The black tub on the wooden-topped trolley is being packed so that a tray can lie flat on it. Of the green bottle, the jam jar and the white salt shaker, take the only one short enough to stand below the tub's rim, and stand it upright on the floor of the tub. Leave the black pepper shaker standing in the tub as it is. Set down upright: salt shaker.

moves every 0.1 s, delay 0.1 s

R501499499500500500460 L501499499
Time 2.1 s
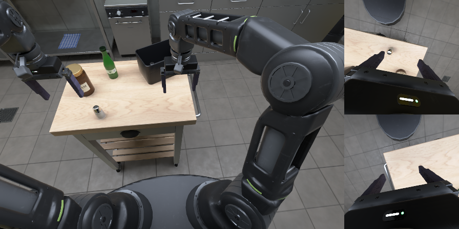C557 R506634362500600500400500490110e548547291 L401620342500600500400500490110e419545260

R492500497501499500460 L494499496
R479502494503498500460 L484499492
R467503492505497501460 L473499487
R458504490507496501500 L465499483
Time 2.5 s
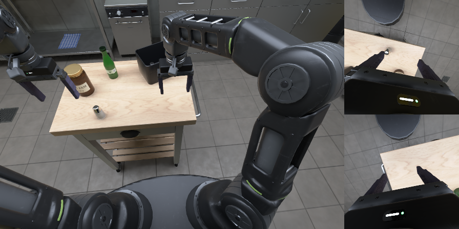C557 R497634360499600504401500488088e545546290 L394620339500600500400500490110e418545258

R453505489508495501500 L461499481
R451505489509494502500 L460499481
R452505490510493503500 L460499481
R452504490510493503500 L462500481
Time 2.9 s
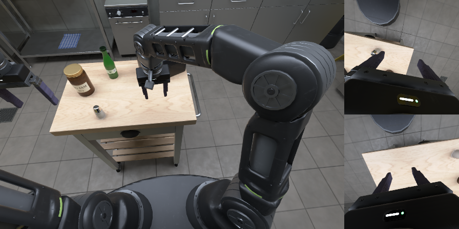C557 R479637357497599515402500480066e540546289 L378620332501600500400501490110e417546257

R451504489511493503500 L468500484
R451504489511493503500 L476499488
R452504489510493504500 L486498492
R452503490510493504500
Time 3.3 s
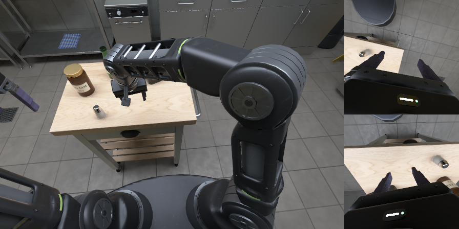C557 R454639352490595531405500469066e528547286 L365620326501600500400501490110e415547258

R452504489510493504500
R451504489509494504500
R452503489508494504500
R453503489507495504500
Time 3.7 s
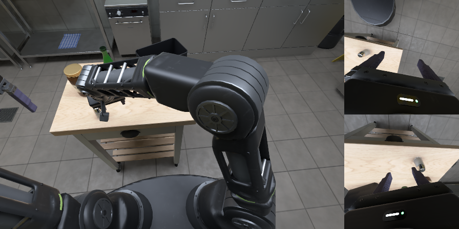C557 R433641347482589542408500460066e516550283 L365620326500600500400500490110e415547258

R460503490505497503500
R469502492 L501499499
R482501495501499501500
R494500498
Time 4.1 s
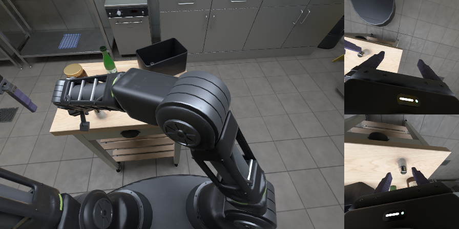C557 R419643344479587545410500457066e506555282 L365620326500600500400500490110e415547258

R500499499
hold
hold
hold
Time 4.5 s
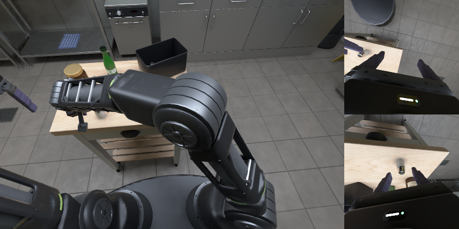C557 R418643344478587545410500457066e506555282 L365620326500600500400500490110e415547258

hold
R502498499
hold
hold
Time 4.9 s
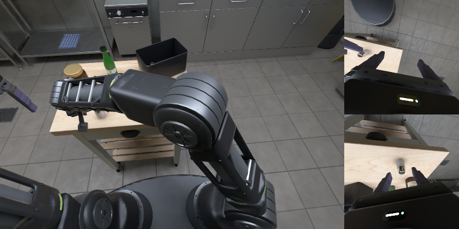C557 R418643344478587545410500457066e506555282 L365620326500600500400500490110e415547258

R501501500
R500508504
R498515508
R497520511
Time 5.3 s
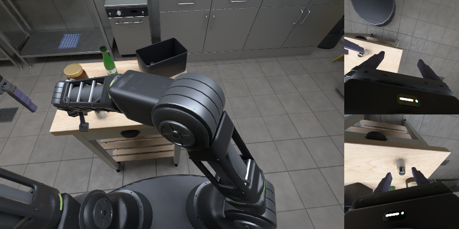C557 R417646346478587545410500457066e504556283 L365620326500600500400500490110e415547258

R497522511
R497518509
R497513507
R498511505
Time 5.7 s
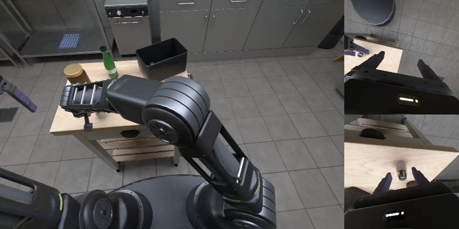C557 R416655350479587545410500457066e500561286 L365620326500600500400500490110e415547258

R499509504
R500505502
hold
R501499499
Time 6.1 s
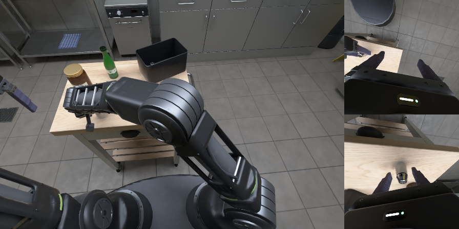C557 R415658352479587545410500457066e499563287 L365620326500600500400500490110e415547258

R501499499500500500460
R501499499500500500460
R501499499500500500460
R501499499500500500460
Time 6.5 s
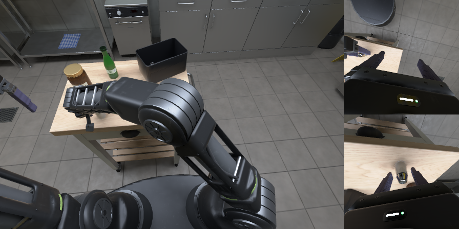C557 R415657352479587545410500457052e499563287 L365620326500600500400500490110e415547258

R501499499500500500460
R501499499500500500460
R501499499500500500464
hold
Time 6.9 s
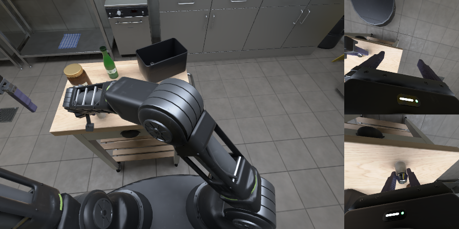C557 R415657352479587545410500457035e499563287 L365620326500600500400500490110e415547258

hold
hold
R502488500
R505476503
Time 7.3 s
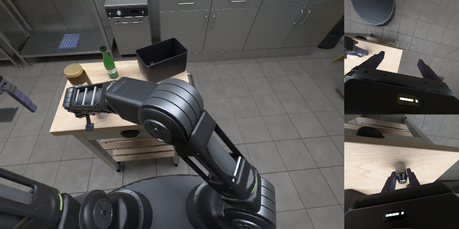C557 R415656352479587545410500457035e500562287 L365620326500600500400500490110e415547258

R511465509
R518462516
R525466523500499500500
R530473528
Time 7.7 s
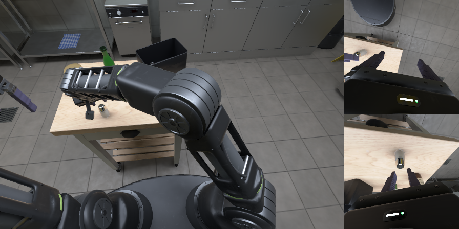C557 R422641359478587545410500456036e508557289 L365620326500600500400500490110e415547258

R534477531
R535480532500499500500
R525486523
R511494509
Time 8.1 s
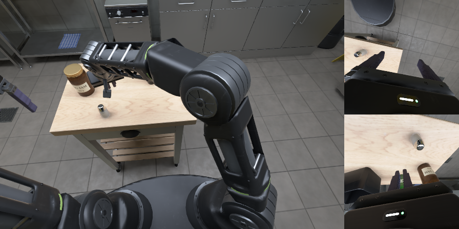C557 R435633372477587544411500455002e518554293 L365620326500600500400500490110e415547258

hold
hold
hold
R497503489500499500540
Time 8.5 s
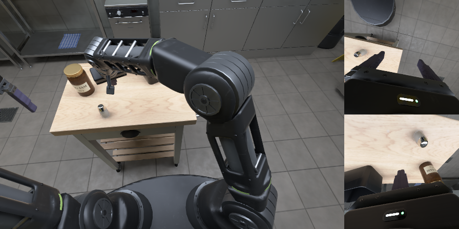C557 R436633372478587545411500455000e518554294 L365620326500600500400500490110e415547258

R492507477501498501540
R487510468502497501540
R485513462502497501540
R484514461502497501540
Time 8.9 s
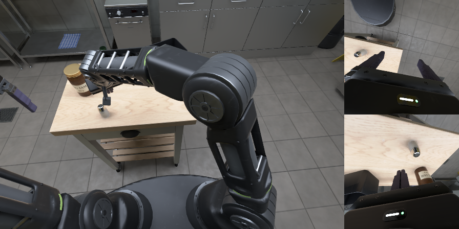C557 R430637359475585545413500452010e517552288 L365620326500600500400500490110e415547258

R485513462502497501540
R489510469501498501540
R493507478500499501538
R496504488
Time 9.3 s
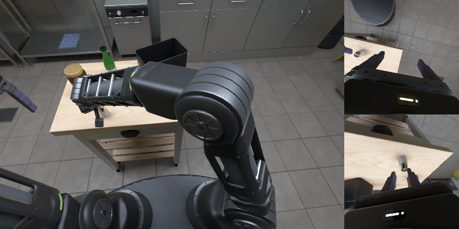C557 R425642347473584546414500449041e514551283 L365620326500600500400500490110e415547258

R499501495500500500500
hold
hold
R498507504
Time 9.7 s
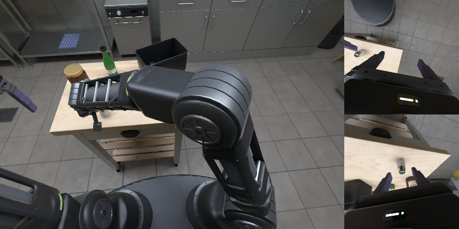C557 R424643345472584546414500449066e513551281 L365620326500600500400500490110e415547258

R496516509
R494521512
R494521511
R495518510
